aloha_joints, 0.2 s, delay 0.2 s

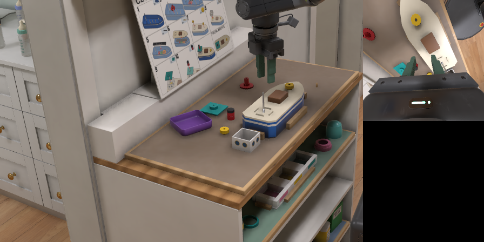R joints 17 26 84 0 71 109, 487 -195 145, 0 1 -100, -81 59 0, 39. Torso joints 366. Base. Camera -49 1303 857, 43 -77 -47, -89 -44 -8
[0.292, 0.449, 1.460, 0.008, 1.232, 1.906, 0.36, 0.366, 0.000, 0.000, 0.000]

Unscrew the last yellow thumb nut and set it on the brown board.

[0.465, 0.473, 1.492, -0.002, 1.177, 2.370, 0.36, 0.366, 0.000, 0.000, 0.000]
